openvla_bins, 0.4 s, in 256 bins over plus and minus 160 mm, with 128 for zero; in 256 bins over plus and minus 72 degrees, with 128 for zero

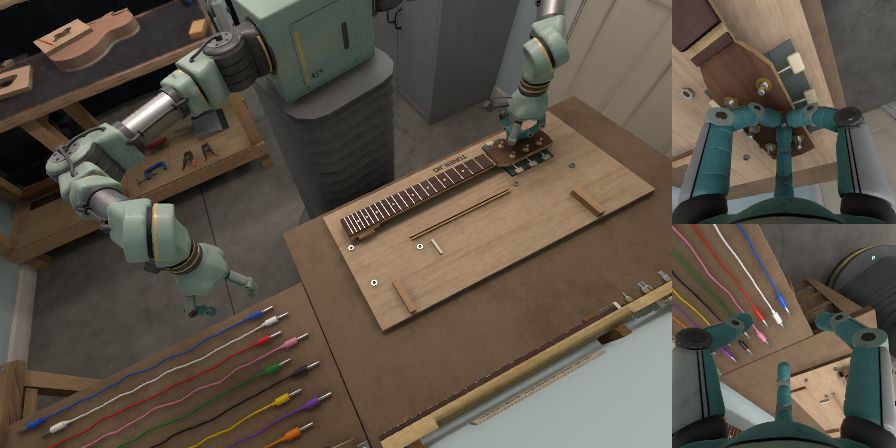R -218 134 643, 16 52 84, 57 -74 35, 80, tips 0 -48 147, 42 24 147, -42 24 147. L 485 -233 867, 19 54 82, -44 -70 56, 7, tips 0 11 132, 10 -6 132, -10 -6 132. Base. Camera 739, -16 -52 -84

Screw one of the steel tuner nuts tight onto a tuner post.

128 128 128 128 128 128 143 128 128 128 128 128 128 128 128 128 128 126 125 124 116 110 11 128 133 131 135 124 133 121 124 133 128 128 128
